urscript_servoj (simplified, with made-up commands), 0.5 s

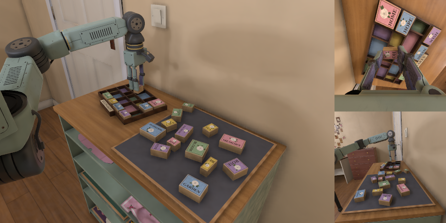R joints -54 102 82 84 78 99 61, 779 100 98, 0 0 -100, -100 7 0, 37. Torso joints 578. Base. Camera 107 -429 494, 73 42 -53, 50 -87 0
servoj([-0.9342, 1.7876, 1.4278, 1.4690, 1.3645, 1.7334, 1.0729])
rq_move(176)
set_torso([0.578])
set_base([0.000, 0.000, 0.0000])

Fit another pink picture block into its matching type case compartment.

servoj([-0.9595, 1.7460, 1.4548, 1.3073, 1.4345, 1.7269, 1.6399])
rq_move(197)
set_base([0.000, 0.000, 0.0001])
